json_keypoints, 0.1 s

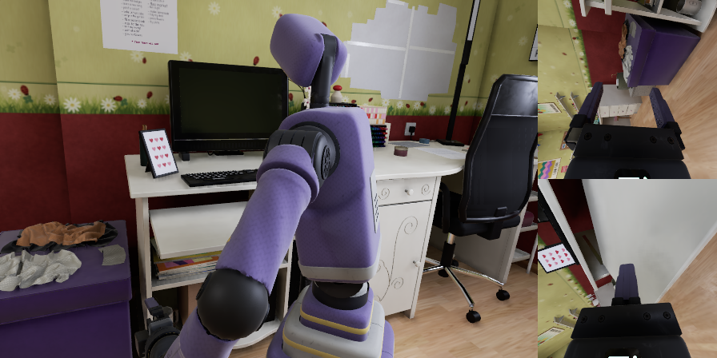R 309 -202 663, 69 -46 -56, -49 27 -83, 0. L 336 210 592, 77 -60 -19, -15 11 -98, 68. Camera -72 680 1062, 34 -90 -27, -93 -36 6
{"right": {"points": [226.9, -145.9, 730.3, 314.2, -204.2, 671.3, 304.3, -198.8, 654.7]}, "left": {"points": [242.8, 282.2, 614.8, 328.9, 214.9, 548.5, 342.5, 204.8, 634.8]}}

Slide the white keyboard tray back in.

{"right": {"points": [203.7, -117.8, 721.9, 291.4, -162.3, 652.2, 279.6, -156.9, 636.9]}, "left": {"points": [242.8, 282.3, 614.6, 328.9, 215.0, 548.4, 342.5, 204.9, 634.7]}}
